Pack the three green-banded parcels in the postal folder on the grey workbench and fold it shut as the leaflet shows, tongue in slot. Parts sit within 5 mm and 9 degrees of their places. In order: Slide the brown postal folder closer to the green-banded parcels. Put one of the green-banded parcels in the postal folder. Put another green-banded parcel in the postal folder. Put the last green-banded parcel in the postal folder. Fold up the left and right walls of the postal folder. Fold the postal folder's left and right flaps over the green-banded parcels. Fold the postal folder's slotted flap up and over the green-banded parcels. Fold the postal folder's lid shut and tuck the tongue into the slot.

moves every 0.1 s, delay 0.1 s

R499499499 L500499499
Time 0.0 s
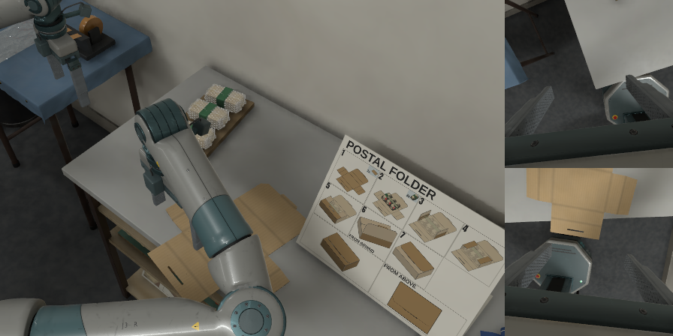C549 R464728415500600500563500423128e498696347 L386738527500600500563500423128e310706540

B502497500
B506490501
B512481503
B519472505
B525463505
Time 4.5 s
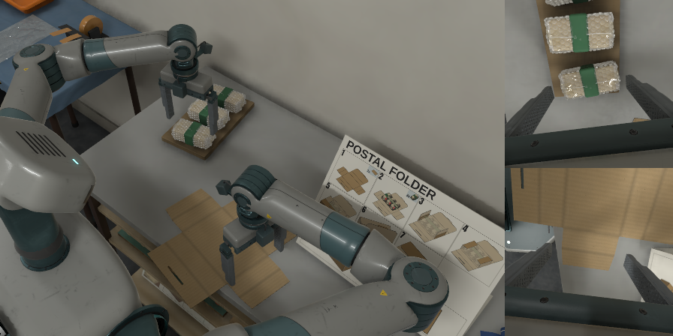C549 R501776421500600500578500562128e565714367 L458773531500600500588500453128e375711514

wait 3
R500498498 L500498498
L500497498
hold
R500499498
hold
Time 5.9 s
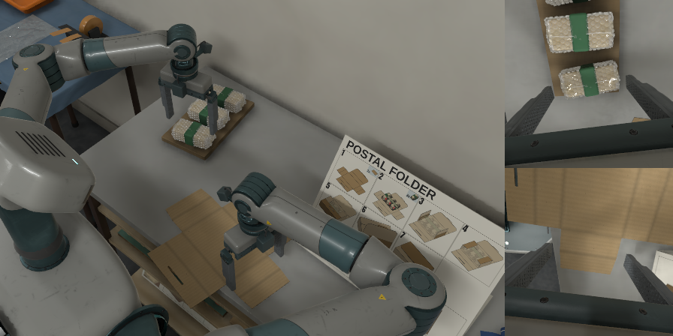C549 R501784421500600500578500562128e565720365 L458773531500600500588500453128e375711514

R500520498
R500511499
R500504499
hold
R500499499500500500482
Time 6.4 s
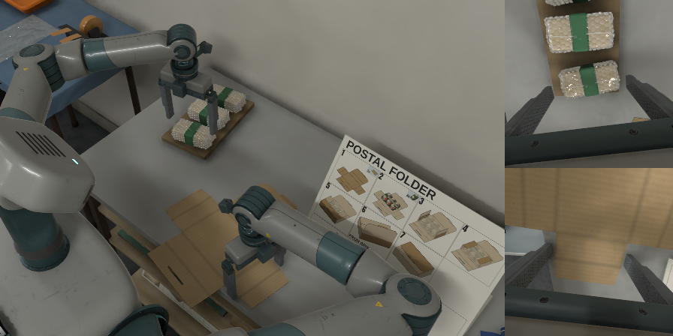C549 R501791421500600500578500562128e564723364 L458773531500600500588500453128e375711514

hold
hold
hold
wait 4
R492499508
R484499518
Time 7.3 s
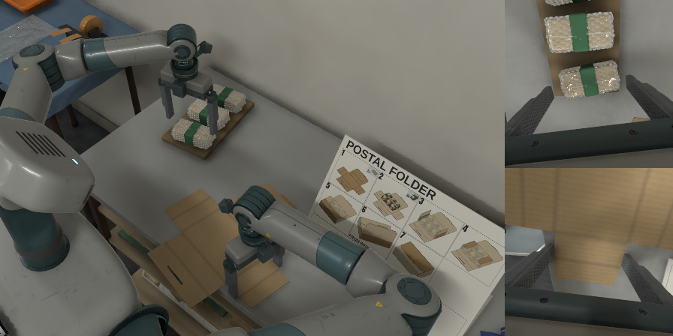C549 R501791421500600500578500562120e564723365 L458773531500600500588500453128e375711514

R476499528
R473499532
R473499531
R476499527
R484499518
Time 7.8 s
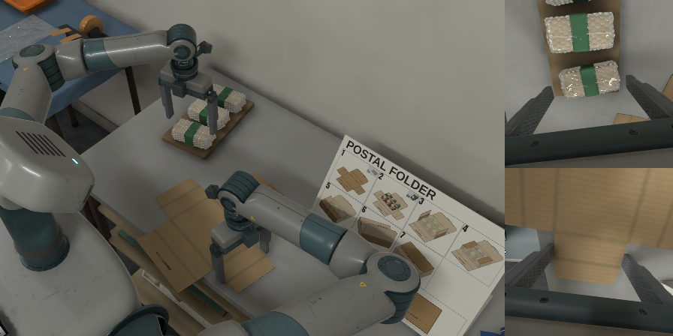C549 R492791433500600499578500562120e555724380 L458773531500600500588500453128e375711514

R492499508501500500515
hold
hold
R500499499
R500497499
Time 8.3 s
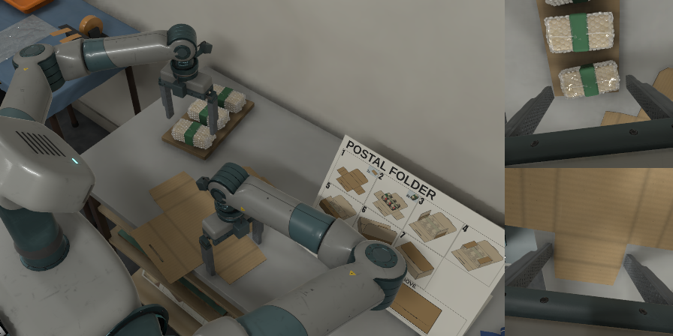C549 R489791436500600500578500562128e554724382 L458773531500600500588500453128e375711514

R501487499
R502475496
R508462489
R515454480
R521451472
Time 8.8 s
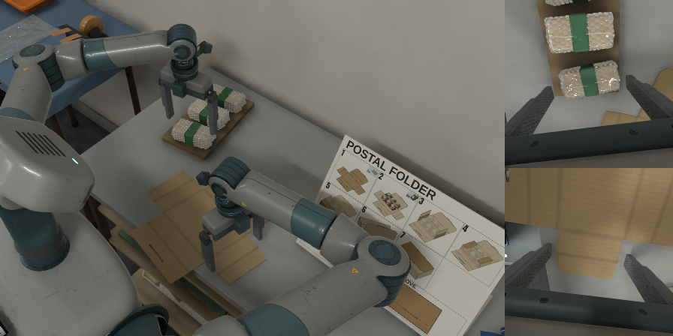C549 R490782435500600500578500562128e557717381 L458773531500600500588500453128e375711514

R523452469
R522458472
R517467477
R510480485
R505490492
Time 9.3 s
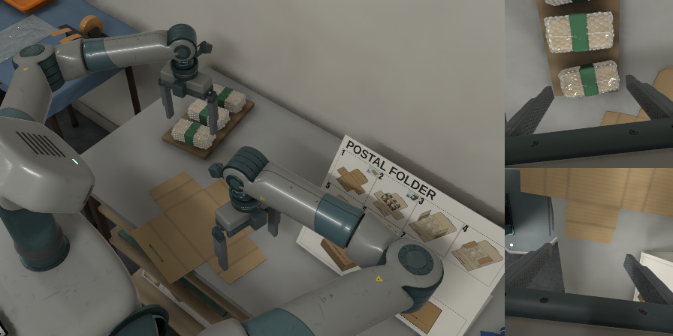C549 R499765424500600501578499562128e565707371 L458773531500600500588500453128e375711514

hold
hold
hold
L501511498500498500500
L501524498500495500500
